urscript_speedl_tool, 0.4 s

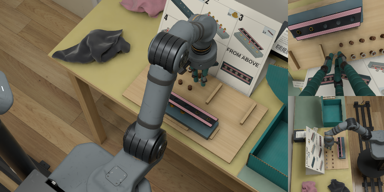R 80 1447 890, 2 100 1, -99 1 13, 19. Camera 2362, -7 86 50, 100 8 0

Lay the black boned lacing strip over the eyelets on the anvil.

speedl(in_tool([0.231, -0.034, -0.002, 0.00, 0.00, 0.00]), a=5)
rq_move(235)
